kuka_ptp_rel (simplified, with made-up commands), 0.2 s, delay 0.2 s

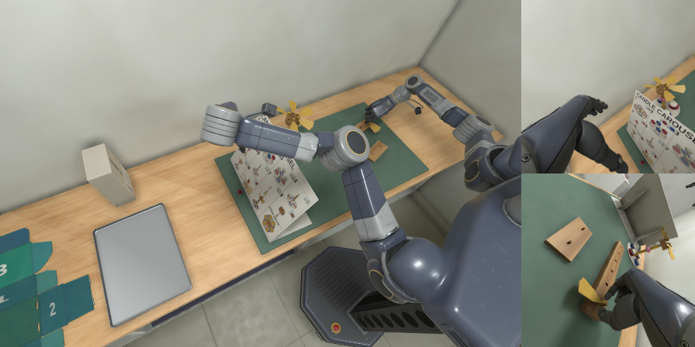R joints 59 72 -80 40 113 -81 -124, 553 -435 54, 34 1 -94, -1 100 1, 8, tips 15 31 124, 15 63 125, 6 43 74, -10 41 65, -21 39 59. L joints -9 111 75 60 -55 -107 -57, 602 289 418, 2 -23 -97, -93 35 -10, 96, tips 15 12 123, 21 -106 124, 4 -106 125, -13 -107 122, -28 -104 102. Torso joints 567. Base. Camera 198 537 981, 39 -33 -86, -60 -80 4

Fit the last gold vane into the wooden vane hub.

R: PTP_REL {A1 -0.27, A2 -0.09, A3 0.05, A4 -0.42, A5 -0.02, A6 0.04, A7 -0.22}
R: GRIP(2.3)
R: SET_thumb({thumb_x 0.0, thumb_y 3.9, thumb_z 0.0})
R: SET_index({index_x 1.4, index_y -4.3, index_z 0.0})
